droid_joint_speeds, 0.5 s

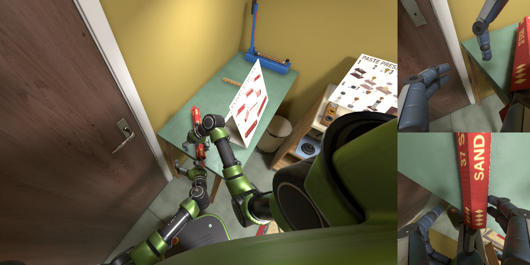R joints 1 1 104 41 -93 110, 483 -151 869, 1 3 -100, -25 -97 -3, 81, tips 0 -48 145, 12 50 146, -12 51 147. L joints -63 -5 87 -61 -43 162, 446 -67 856, 89 34 -31, 25 -92 -30, 118, tips 0 103 128, 12 -33 147, -12 -33 147. Torso joints 668. Base. Head -20 57. Camera 94 -25 1660, 51 -19 -84, -34 -94 0

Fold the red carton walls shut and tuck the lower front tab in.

[0.00, 0.00, 0.00, 0.00, 0.00, 0.00, 0.48, 0.000, 0.007, 0.000, 0.000, 0.002, 0.000, 0.000, 0.004, -0.001, 0.00, 0.00, 0.00, 0.00, 0.00, 0.00, 0.03, 0.000, 0.011, -0.013, 0.000, 0.000, 0.000, 0.000, 0.000, 0.000, 0.000, 0.000, 0.000, 0.002, 0.00, 0.00]
